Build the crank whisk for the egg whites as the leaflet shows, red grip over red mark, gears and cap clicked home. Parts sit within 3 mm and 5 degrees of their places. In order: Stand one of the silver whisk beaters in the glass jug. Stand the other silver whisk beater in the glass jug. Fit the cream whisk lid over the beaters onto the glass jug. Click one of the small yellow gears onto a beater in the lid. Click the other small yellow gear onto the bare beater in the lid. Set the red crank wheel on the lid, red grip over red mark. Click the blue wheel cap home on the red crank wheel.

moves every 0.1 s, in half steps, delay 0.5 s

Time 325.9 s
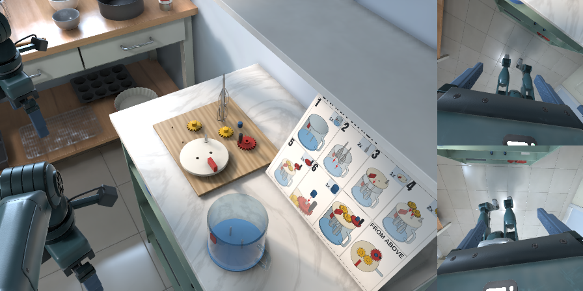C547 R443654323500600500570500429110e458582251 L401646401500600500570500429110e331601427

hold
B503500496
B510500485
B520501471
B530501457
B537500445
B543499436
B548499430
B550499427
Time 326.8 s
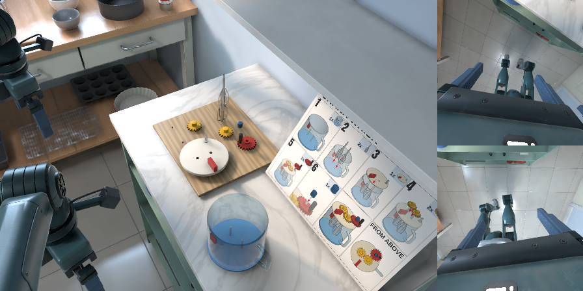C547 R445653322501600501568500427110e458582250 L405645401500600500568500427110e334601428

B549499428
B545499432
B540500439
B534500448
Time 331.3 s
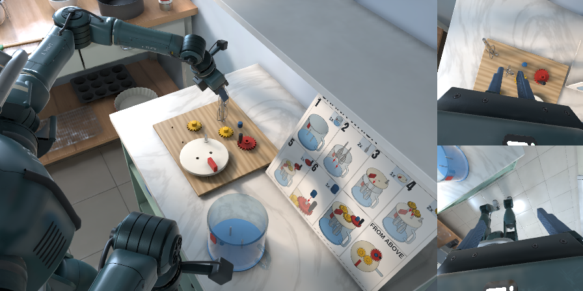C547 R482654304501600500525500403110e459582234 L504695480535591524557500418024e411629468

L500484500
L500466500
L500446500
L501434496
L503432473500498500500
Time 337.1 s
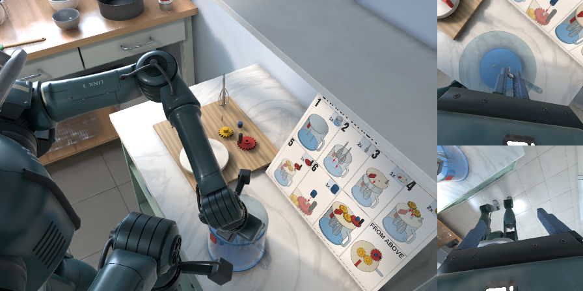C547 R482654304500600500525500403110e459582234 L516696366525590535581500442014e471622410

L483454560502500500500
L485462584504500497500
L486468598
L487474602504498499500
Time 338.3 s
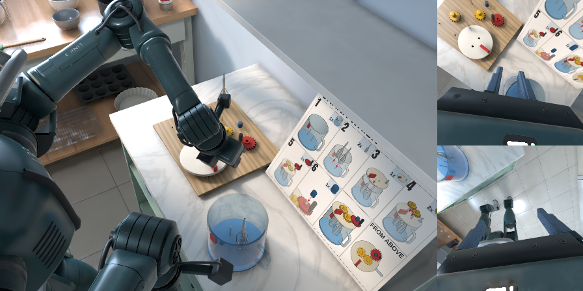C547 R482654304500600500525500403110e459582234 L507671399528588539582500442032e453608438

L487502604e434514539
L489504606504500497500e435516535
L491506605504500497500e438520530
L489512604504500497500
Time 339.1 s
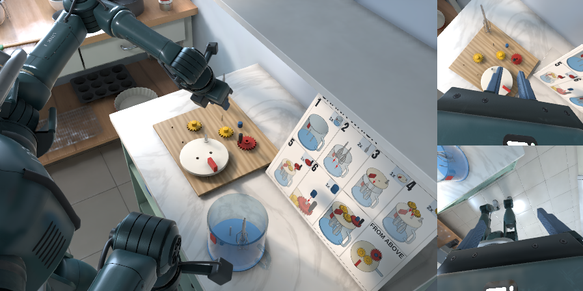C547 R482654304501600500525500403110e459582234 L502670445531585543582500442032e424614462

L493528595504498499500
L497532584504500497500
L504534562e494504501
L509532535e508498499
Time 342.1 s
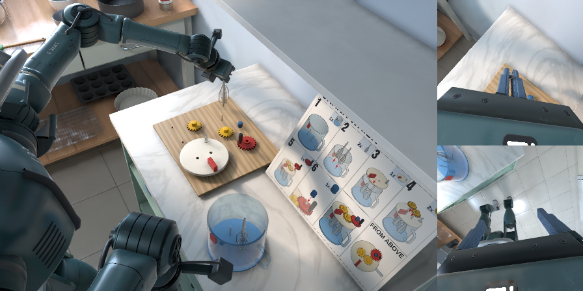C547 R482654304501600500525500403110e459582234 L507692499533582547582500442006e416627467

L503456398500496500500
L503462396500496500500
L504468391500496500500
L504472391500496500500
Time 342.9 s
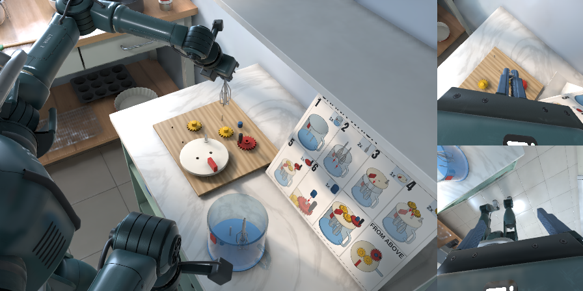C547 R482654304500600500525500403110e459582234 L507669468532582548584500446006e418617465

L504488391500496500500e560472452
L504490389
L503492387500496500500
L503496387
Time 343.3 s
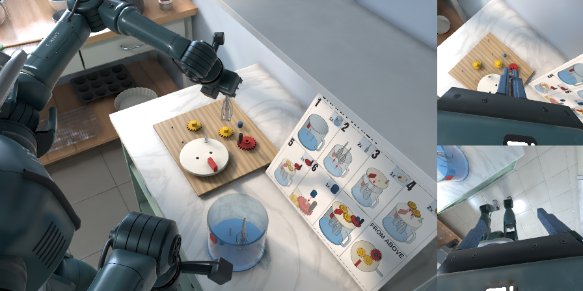C547 R482654304501600500525500403110e459582234 L508664444530581549586500448006e427612459

L504502389498496500500
L504504389498496500500
L504510391500496500500
L502516394
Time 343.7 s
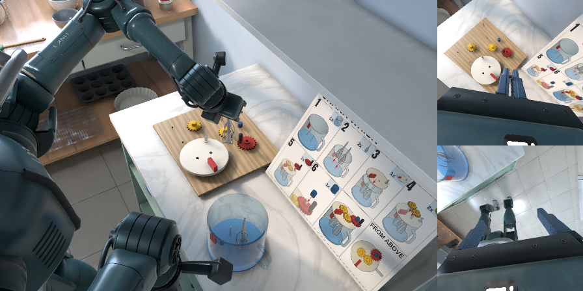C547 R482654304500600500525500403110e459582234 L509661420529581550587499451006e441605449

L502526404500498500500
L504538422
L502562455
L501580486
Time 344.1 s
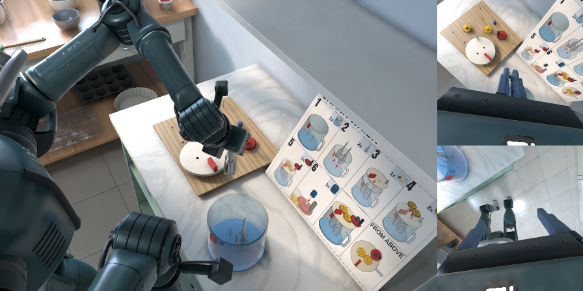C547 R482654304501600500525500403110e459582234 L510661395527582551589499454006e454603433

L502572500498500500500e513530493
L500550502
L500530500
L500518500500500500500
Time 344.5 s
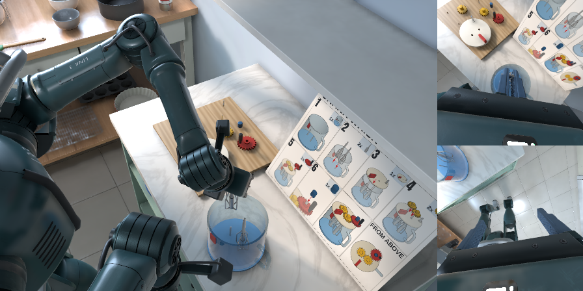C547 R482654304501600500525500403110e459582234 L510668376527581552589499455006e464606416

L500510502
L500504500
L500502500
hold
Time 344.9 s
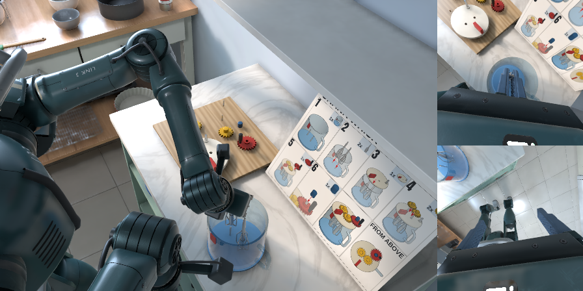C547 R482654304501600500525500403110e459581234 L510682375526582551589499455006e468612413

hold
hold
L500500500
L500504500502502502500
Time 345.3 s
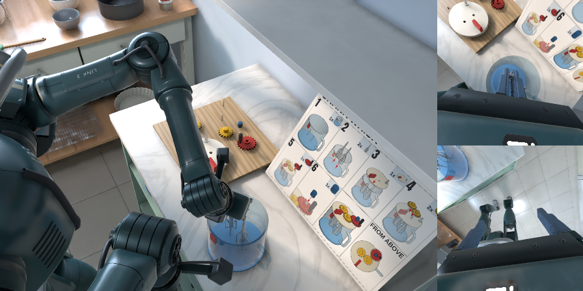C547 R482654304501600500525500403110e459581234 L510684375526582551589499455006e468614413

L500514500
L500524500500500500500
L500538500
L500548500
L500542500
L500526500
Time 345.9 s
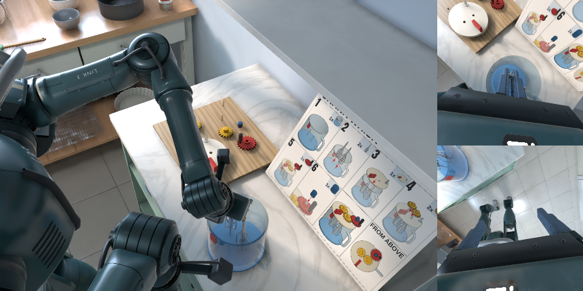C547 R482654304501600500525500403110e459581234 L510685375526581552589500455006e468614413

L500512500
hold
hold
L500504500500500500510
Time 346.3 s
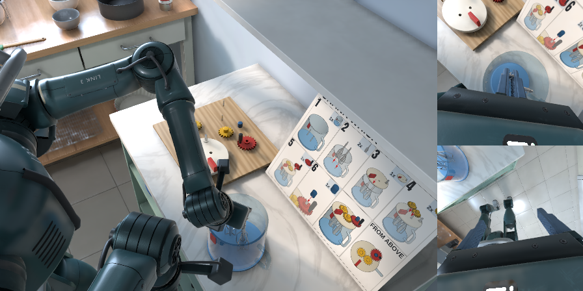C547 R482654304501600500525500403110e459581234 L510693375526582552589500455006e470618412

L500504500500500500507
hold
hold
L498496498498500500508
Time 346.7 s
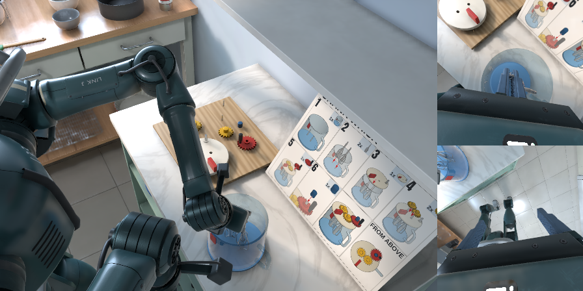C547 R481654304501600500525500403110e459581234 L510695376526581552589500455006e470620411

L494480489
L490464478500500500500
L484450468
L480444469500498500512
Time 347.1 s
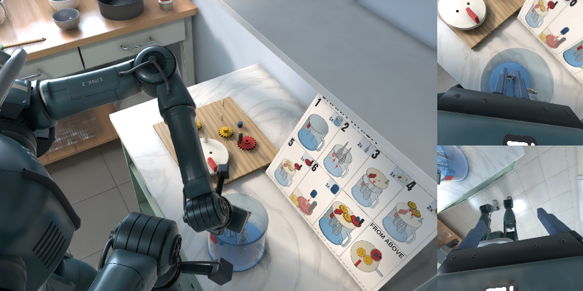C547 R482654304500600500525500403110e459581234 L510696376526581552589500455013e470620411

L479450496494490503500
L479460530489480506500
L480476567481468508500
L480490589477462506500
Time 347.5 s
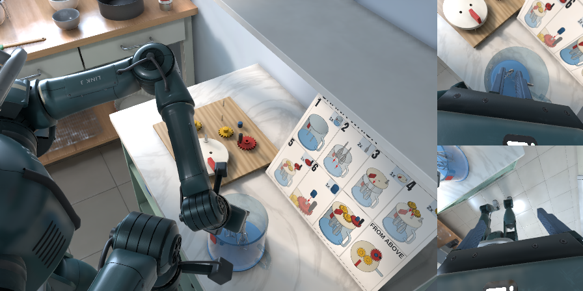C547 R482654304501600500525500403110e459581234 L508691372526582551589500455021e470618411

L480502597475460507500
L482512599474458505500
L484520597474458503500
L485528594474458501500
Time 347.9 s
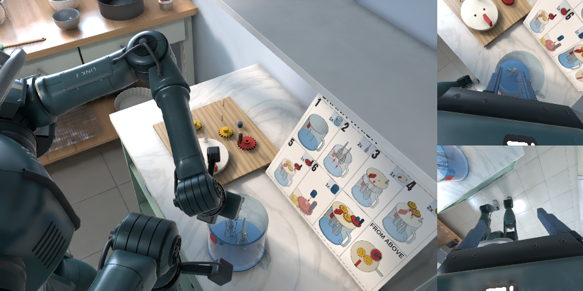C547 R482654304501600500525500403110e459581234 L504680374519585549594500465033e468613413

L487536592475458497500
L488540588475458495500
L490546585475458495500e428532560
L493552581476460492500e432532549
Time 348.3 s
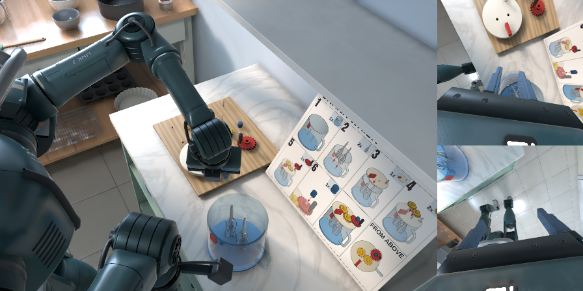C547 R482654304501600500525500403110e459581234 L500681395502594534600500495033e458615435

L494558566480466492500e442530537
L495558550486474492500
L499550529493486495500
L500538508
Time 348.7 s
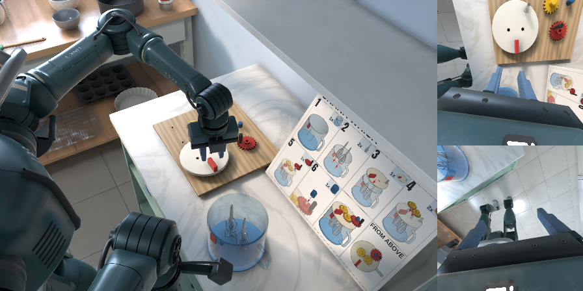C547 R482654304501600500525500403110e459581234 L497690415496599514596500527033e443623453

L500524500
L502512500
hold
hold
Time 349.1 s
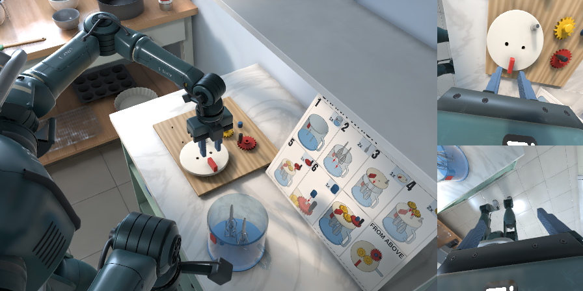C547 R482654304500600500525500403110e459582234 L495702428500600500587500549033e431629461

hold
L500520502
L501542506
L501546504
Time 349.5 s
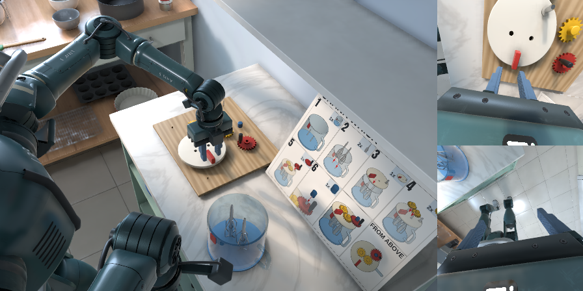C547 R482654304501600500525500403110e459582234 L496707429500600500587500549033e430632461

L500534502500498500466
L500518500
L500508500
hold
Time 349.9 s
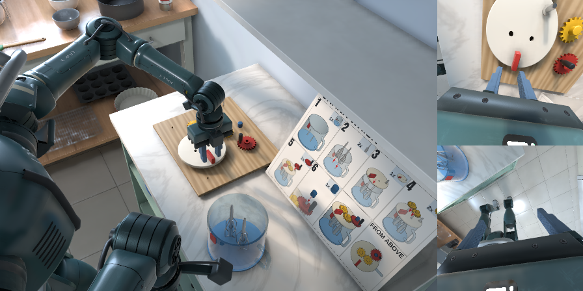C547 R482654304501600500525500403110e459582234 L496710429500600500587500549033e431632461

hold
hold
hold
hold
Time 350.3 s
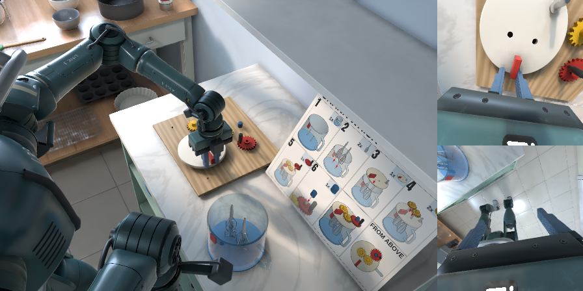C547 R482654304501600500525500403110e459582234 L496716429500600500587500549018e432636461

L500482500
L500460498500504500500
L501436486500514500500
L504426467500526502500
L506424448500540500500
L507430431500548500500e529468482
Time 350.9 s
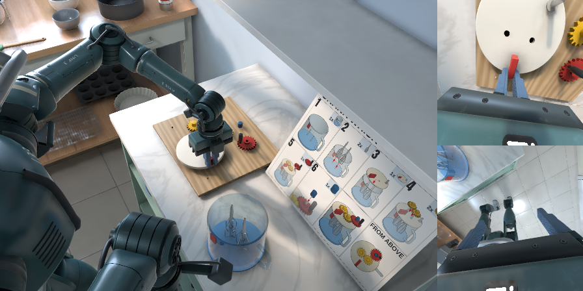C547 R482654304501600500525500403110e459582234 L496716429500600500587500549011e432636461

L508438421502550500500e540466474
L511444417502552500500
L510450415500552500500
L510452413500552500500
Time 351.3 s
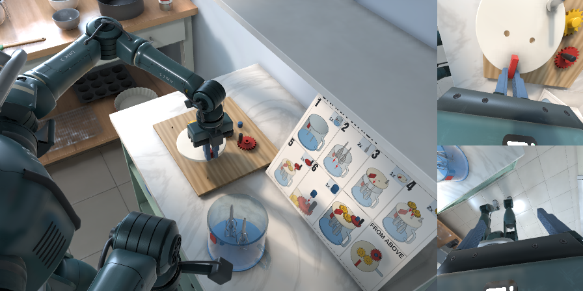C547 R482654304501600500525500403110e459582234 L496704426500600500592500540011e431631461

L510454413500550500500
L510456411500550500500
L509460409500552500500
L510462411500550500500e548476440
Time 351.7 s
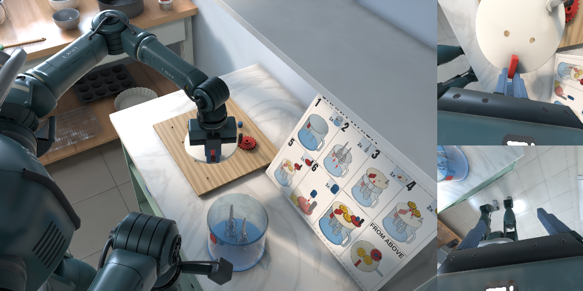C547 R482654304501600500525500403110e459581234 L498690410500600500600500504011e439625456

L511464406500550500500
L511470408500550500500
L510486423500542500500
L507502440500532500500
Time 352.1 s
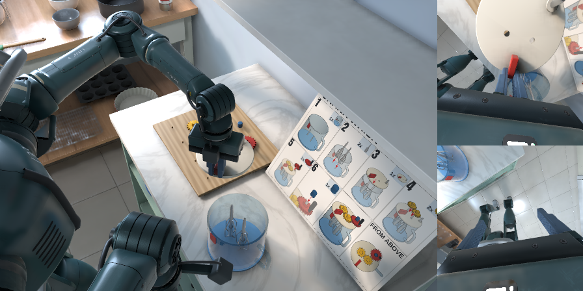C547 R482654304501600500525500403110e459581234 L500680390500600500594500465011e450621446

L504518467500518498500
L502526489
L500522502
L500516502
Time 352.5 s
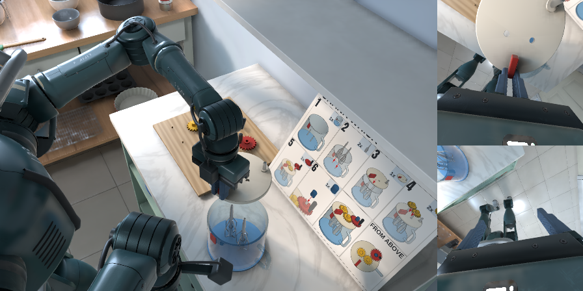C547 R482654304501600500525500403110e459582234 L503673370499600500573500432011e460617433

L500508500
L500504500
hold
hold
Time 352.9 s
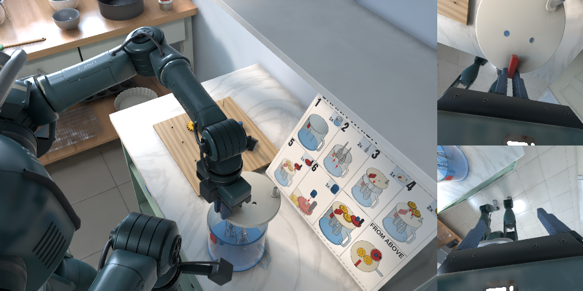C547 R482654304501600500525500403110e459582234 L504675362500600499562500421011e464618426

hold
L491494494
L483492487
L479492484500500500500
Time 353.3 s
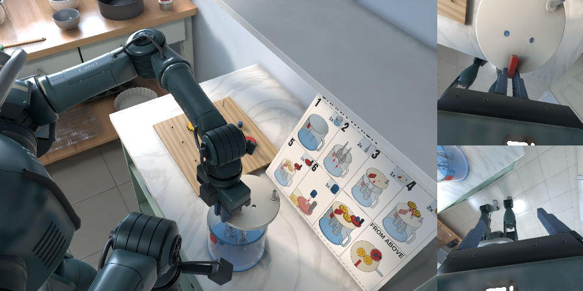C547 R482654304501600500525500403110e459582234 L504678362500600499562500422011e464620427

L479494484500498502500
L486500490
L495506497
L500508500
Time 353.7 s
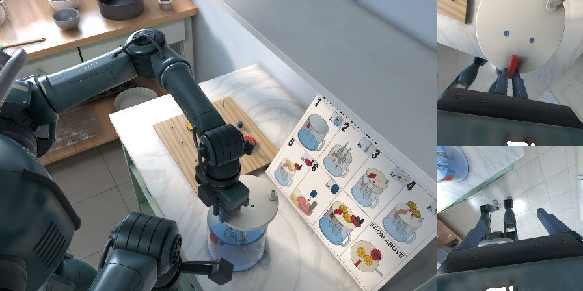C547 R482654304500600500525500403110e459582234 L502677361500600499562500422011e464620427

L500504500
hold
hold
L500506500
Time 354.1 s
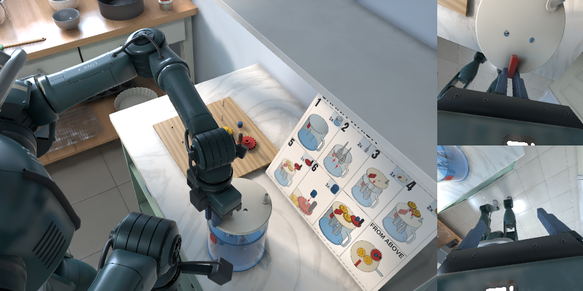C547 R482654304501600500525500403110e459582234 L499677358499600499563500422011e464619426

L500512500
L500520500
L500526500500502498500
L500536500
L500540500
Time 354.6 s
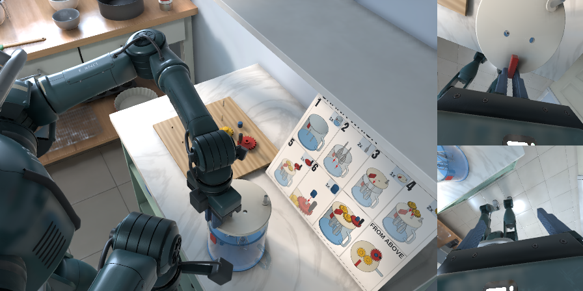C547 R482654304501600500525500403110e459582234 L499678358499600499563500422011e465619426

L500532500
L500522498
L500512500
hold
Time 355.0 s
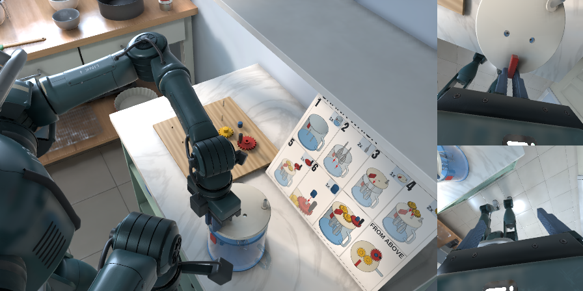C547 R482654304501600500525500403110e459582234 L499682358499600499562500422011e465622426

hold
L500508500500500500510
L500508500500500500506
hold
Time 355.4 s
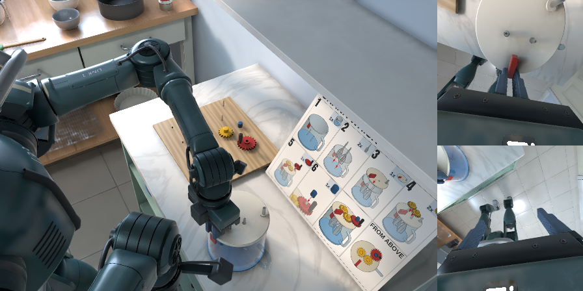C547 R482654304501600500525500403110e459582234 L499689358500600500562500422011e465625426

hold
L502500500498500500506
L502478500e496482503
L501454506500500500515
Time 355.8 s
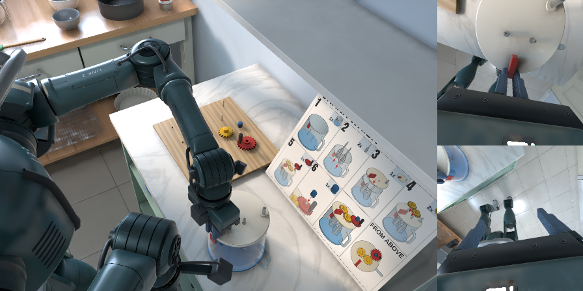C547 R481654304501600500525500403110e459582234 L499689358499600500562500422015e466625426

L502446530
L503456558
L506470584
L507480602
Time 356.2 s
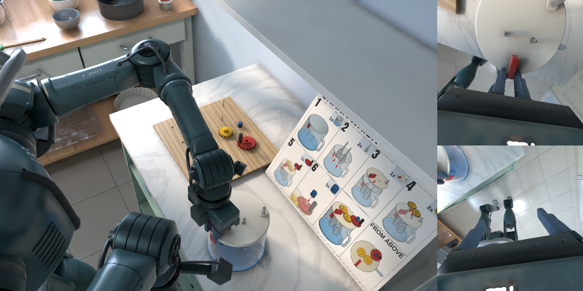C547 R481654304501600500525500403110e459582234 L499689358499600499562500422021e465625426

L508490608
L508498608
L509506610
L508512608e448504548
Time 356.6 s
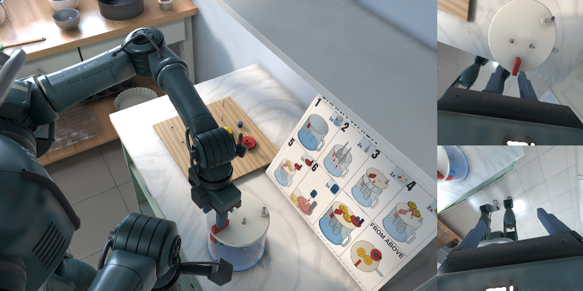C547 R482654304501600500525500403110e459582234 L499680365499600499562500422036e462620431

L506514607e451506542
L508516606502500498500e454512537
L508522606
L508526606
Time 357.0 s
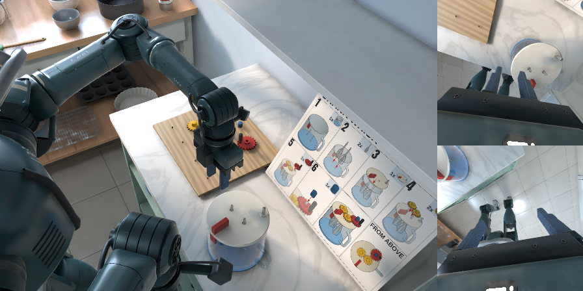C547 R482654304501600500525500403110e459582234 L501677388499600499562500422036e451621445

L508530606
L507534604
L509538602
L509540600
